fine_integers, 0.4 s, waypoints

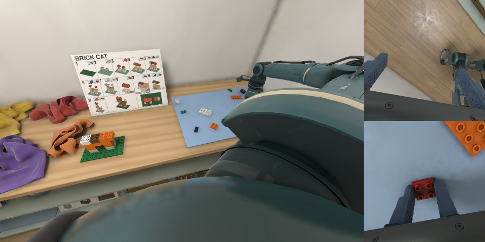R 228 -700 21, 0 0 -100, 25 -97 0, 31. L 336 469 225, 0 0 -100, 0 -100 0, 110. Base. Head -44 46. Camera 87 -56 463, 50 -48 -72, -69 -72 0
22797,-70044,2108,31144,3910,-53,3088,33569,46890,22533,-31413,13,0,11000,0,0,0,-7666,8064

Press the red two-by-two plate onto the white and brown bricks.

22817,-70033,4886,31147,3910,-50,35,33569,46893,22530,-31411,17,0,11000,10,6,2,-7646,8058
